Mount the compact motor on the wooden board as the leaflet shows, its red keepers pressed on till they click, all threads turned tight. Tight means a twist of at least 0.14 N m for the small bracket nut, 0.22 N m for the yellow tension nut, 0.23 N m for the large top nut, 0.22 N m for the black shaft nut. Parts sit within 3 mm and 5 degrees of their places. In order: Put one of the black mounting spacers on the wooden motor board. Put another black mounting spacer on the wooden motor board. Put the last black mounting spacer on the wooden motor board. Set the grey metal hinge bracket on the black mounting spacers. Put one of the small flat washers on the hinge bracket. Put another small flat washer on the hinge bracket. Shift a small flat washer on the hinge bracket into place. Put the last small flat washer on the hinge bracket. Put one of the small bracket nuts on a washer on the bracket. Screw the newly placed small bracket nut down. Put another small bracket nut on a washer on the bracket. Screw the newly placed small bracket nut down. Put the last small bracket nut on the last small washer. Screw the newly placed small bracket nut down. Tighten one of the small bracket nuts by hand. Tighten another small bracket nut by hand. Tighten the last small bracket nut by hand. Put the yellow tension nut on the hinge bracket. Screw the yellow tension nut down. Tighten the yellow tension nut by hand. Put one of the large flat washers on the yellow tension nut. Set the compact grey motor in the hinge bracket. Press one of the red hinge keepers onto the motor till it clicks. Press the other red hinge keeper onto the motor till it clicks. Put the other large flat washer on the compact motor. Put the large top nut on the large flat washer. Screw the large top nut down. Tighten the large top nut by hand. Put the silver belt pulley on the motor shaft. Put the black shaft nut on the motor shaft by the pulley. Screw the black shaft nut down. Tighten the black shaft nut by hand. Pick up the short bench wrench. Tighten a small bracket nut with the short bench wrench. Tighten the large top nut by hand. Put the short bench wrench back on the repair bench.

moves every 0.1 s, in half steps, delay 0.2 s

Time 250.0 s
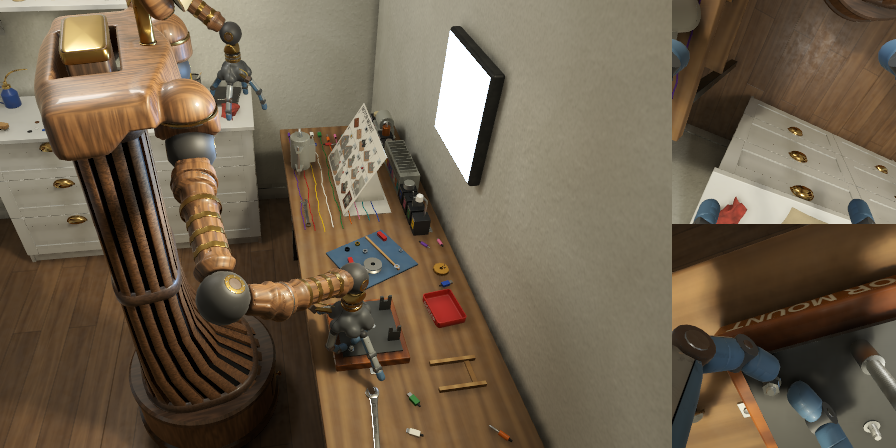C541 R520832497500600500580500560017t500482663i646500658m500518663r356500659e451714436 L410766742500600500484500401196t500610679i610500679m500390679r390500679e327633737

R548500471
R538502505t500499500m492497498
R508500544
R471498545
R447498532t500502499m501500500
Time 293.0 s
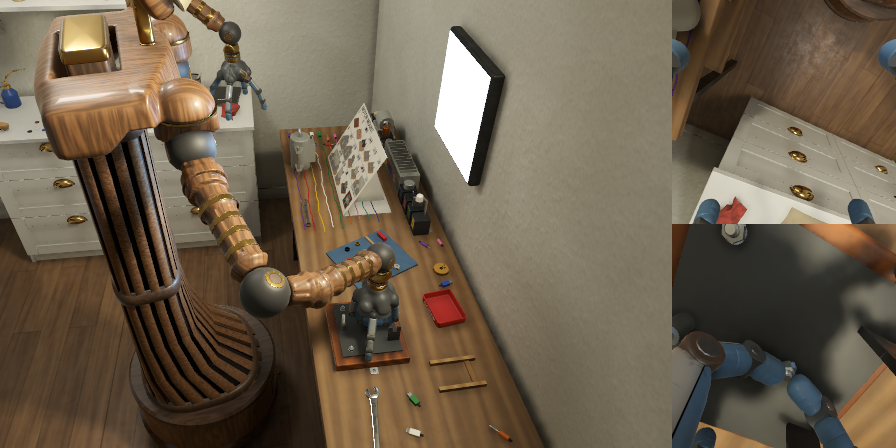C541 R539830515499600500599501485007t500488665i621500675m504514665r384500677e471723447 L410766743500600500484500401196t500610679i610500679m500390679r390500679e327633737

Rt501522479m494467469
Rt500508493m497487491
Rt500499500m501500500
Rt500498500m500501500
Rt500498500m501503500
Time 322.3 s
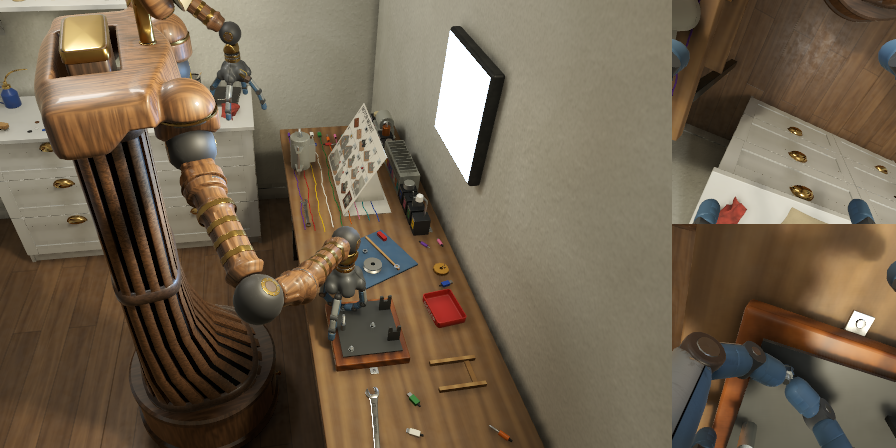C541 R516831532500600500596500471006t500488664i616500677m501514664r384500677e467728447 L410766743500600500484500401196t500610679i610500679m500390679r390500679e327633736

R498500501500516500500
R498500501500516500500e498506501
R498500501500514500500
R498500501500514500500
R498500501500514500500
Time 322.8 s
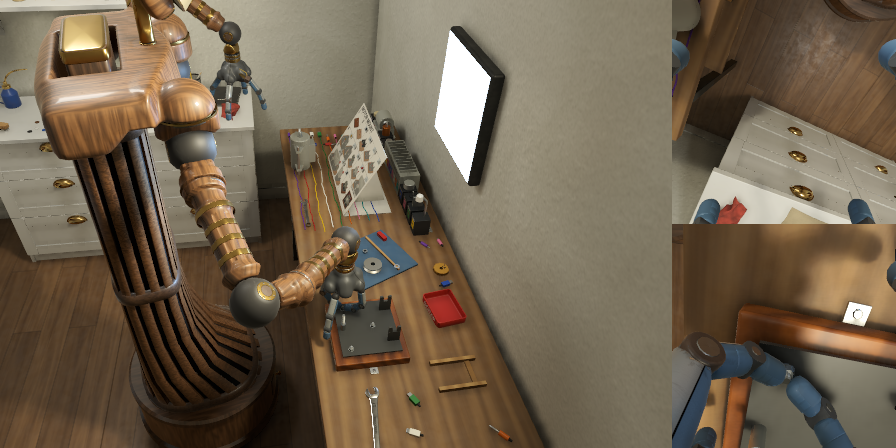C541 R516831532500600500591500458007t500488664i616500677m503515664r385500677e465730447 L410766743500600500484500401196t500610679i610500679m500390679r390500679e327633737

R498500501500514500500
R500500500502514499500t500526472m495462458
R501500502502514499500
R501500502500516500500
R501500502500516500500
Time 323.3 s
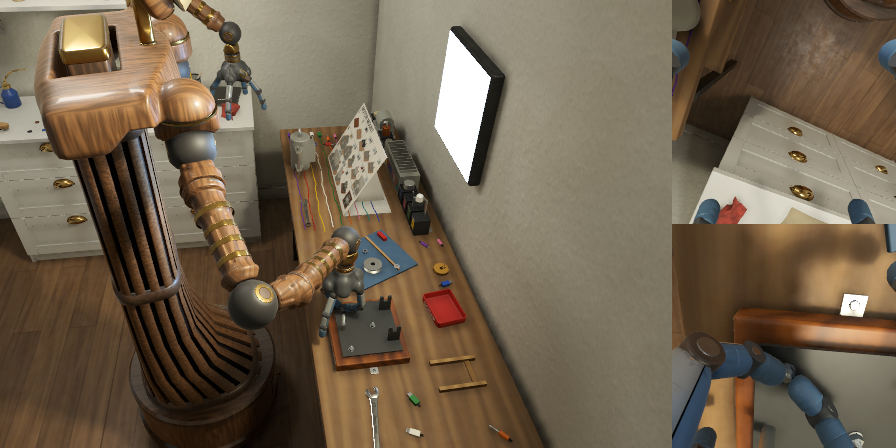C541 R516831532500600500585500448007t500488664i616500677m504515664r385500677e463733447 L410766743500600500484500401196t500610679i610500679m500390679r390500679e327633737

R501500502500514500500
R501500502502514499500
R501500502502514499500t501526472m492461458
R501500502500514500500
R501500502500514500500
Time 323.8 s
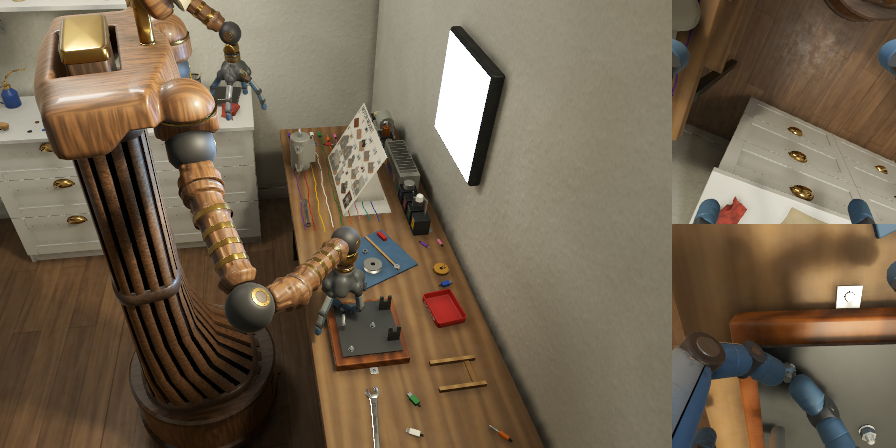C541 R516831532499600500577500436007t500488664i616500677m505515664r385500677e461736448 L410766743500600500484500401196t500610679i610500679m500390679r390500679e327633737

R501500502499514498500
R501500502501514497500
R500502500502514499500t501526472m490461458e497508502
R500502500500514500500t501526472m490461457
R500500500500510500500t502526472
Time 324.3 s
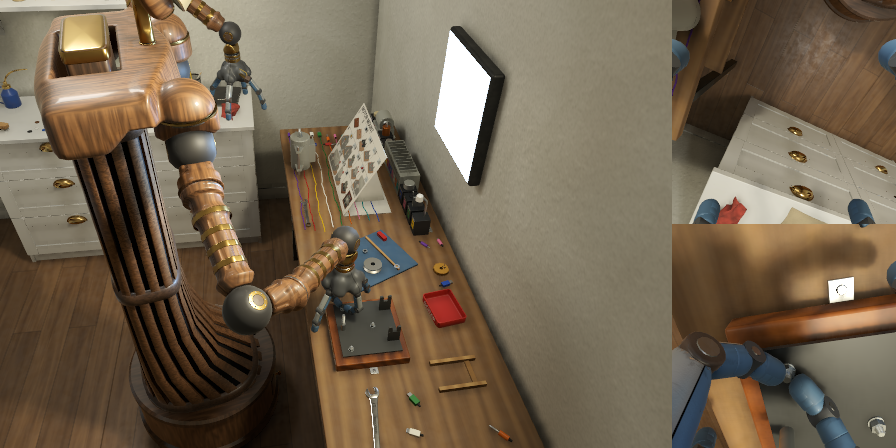C541 R516831532500600500569500428007t500488664i616500677m505515665r385500677e459738448 L410766743500600500484500401196t500610679i610500679m500390679r390500679e327633737

Rt502526472
Rt502526472
Rt502526472
Rt501521480m494467468
Rt500508494m496487492
Rt500499500m501500500
R500502500t500498500m500501500
Rt500498500m500503500
Rt500497500m500504500
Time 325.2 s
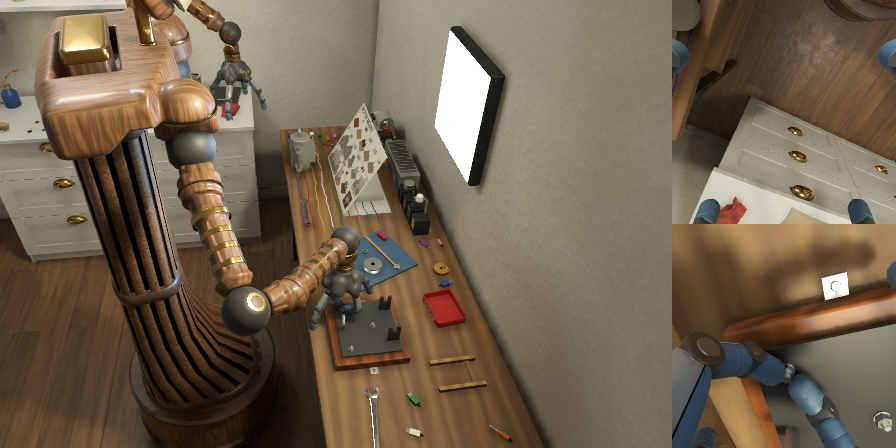C541 R516831532500600500565500424007t500487664i616500677m505514665r385500677e459739448 L410766743500600500484500401196t500610679i610500679m500390679r390500679e327633736

Rt500494500i506500497m499506500r494500497
Rt500494499i517500491m497505499r484500491
Ri519500489m496503499r483500491
Ri518500489m497501499r484500490
Ri514500489m498500499r486500490
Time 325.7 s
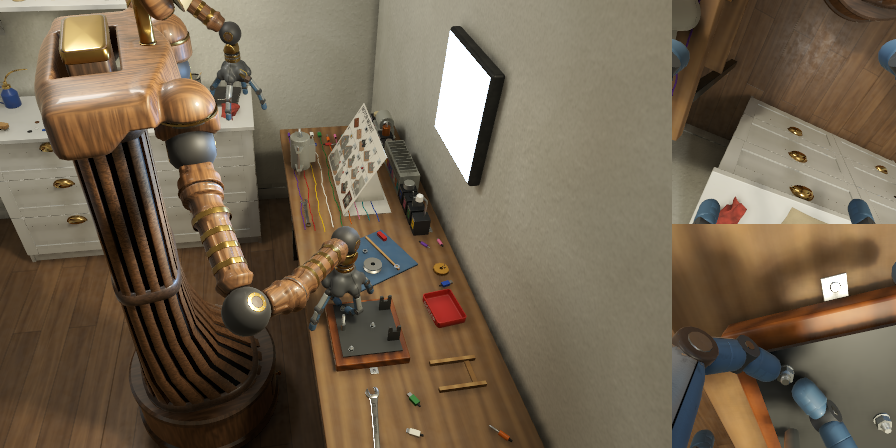C541 R516831533500600500565500424020t500481664i626500672m503521664r375500672e459739448 L410766743500600500484500401196t500610679i610500679m500390679r390500679e327633736

Rt500500499i510500492m499499499r488500491
Ri507500494r491500493
hold
hold
R499498498500494500500
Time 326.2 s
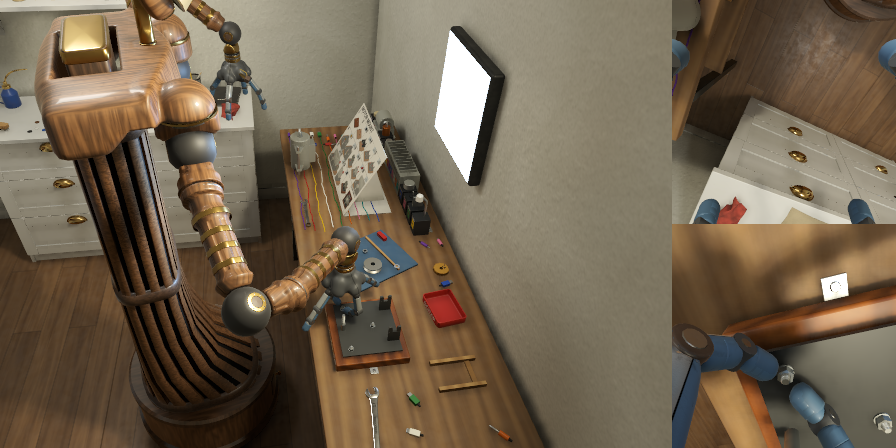C541 R516831533500600500565500424021t500480663i645500658m500520663r354500658e459739448 L410766743500600500484500401196t500610679i610500679m500390679r390500679e327633736

R499498498500486500500
R499500498500478500500
R497500499500472500500
R497498499500468500500
R499498498500464500500e520472498
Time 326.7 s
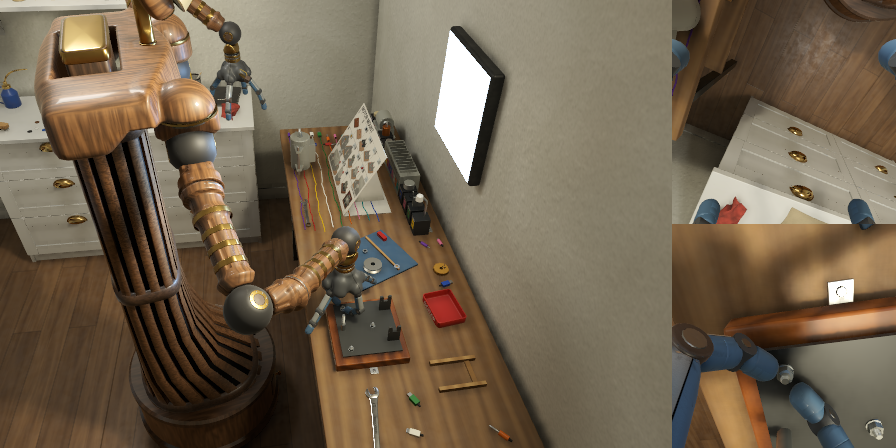C541 R516831532500600500576500435021t500480663i646500658m500520663r355500658e461736448 L410766743500600500484500401196t500610679i610500679m500390679r390500679e327633736

R499498498500462500500
R499500498500464500500
R499500498503466501500
R499498498501470502500
R499498498500478500500
